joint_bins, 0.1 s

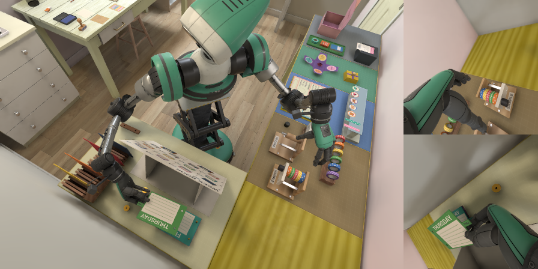R joints -14 43 43 112 83 -76 107, 452 -433 908, 65 74 -17, 19 -37 -91, 0, tips 16 43 124, 21 55 126, 5 53 125, -12 50 122, -28 51 109. L joints 64 29 -19 112 36 -115 29, 540 203 1055, 0 0 -100, -100 0 0, 96, tips 15 12 123, 21 -106 124, 4 -106 125, -13 -107 122, -28 -104 102. Torso joints 204. Base. Camera 673 -336 1739, -44 23 -87, 39 92 5

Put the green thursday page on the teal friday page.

136 137 113 125 127 127 147 0 128 128 128 128 128 128 128 128 128 128 128 128 128 128 128 128 128 128 128 128 128 128 255 128 128 128 128 128 128 128 128 128 128 128 128 128 128 128 128 128 128 128
